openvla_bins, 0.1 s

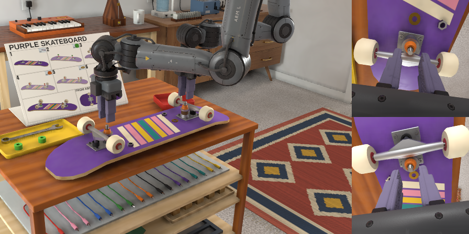R 35 -82 1520, -5 91 41, 67 33 -67, 29. L -210 -3 1313, -4 91 40, 67 33 -67, 29. Base. Camera 1411, 4 -91 -40

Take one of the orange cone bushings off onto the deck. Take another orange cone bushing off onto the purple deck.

128 133 130 128 128 128 78 128 134 131 128 128 128 78 128 128 128
